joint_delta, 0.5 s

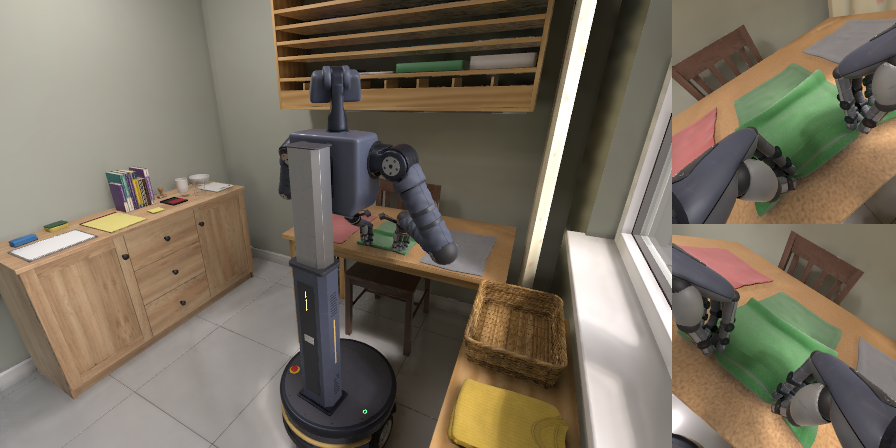R joints 2 33 -45 115 11 -57 42, 379 -74 63, -8 20 -98, 96 28 -2, 0, tips 16 37 126, 22 52 126, 3 51 126, -13 48 121, -28 49 110. L joints 31 40 -85 117 -1 -65 91, 368 61 63, -4 -21 -98, -100 7 3, 1, tips 16 -37 126, 23 -52 126, 4 -52 126, -13 -48 122, -27 -49 109. Torso joints 762. Base. Camera -924 -710 788, 74 55 -39, 59 -81 -3

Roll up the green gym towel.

R486505500510492501504500t500517494i499491497m501496498r500500500l500501500 L489501497508488494504499t500482494i498511496m500505498r500500500l500500500 B500500500
